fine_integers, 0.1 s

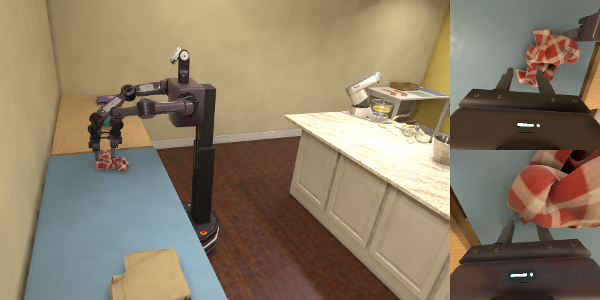R 616 -128 827, 1 0 -100, 0 100 0, 46. L 523 56 941, 16 -16 -97, -7 -99 15, 50. Base. Camera 615 1943 1846, -38 -82 -42, -92 38 8
61552,-12800,82747,14,31293,19,4633,52274,5617,94091,29744,-916,2471,4990,0,0,0

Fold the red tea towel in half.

61545,-12822,81708,-2,31404,-16,4633,52777,2732,92312,29990,-64,1369,4990,-1,3,0
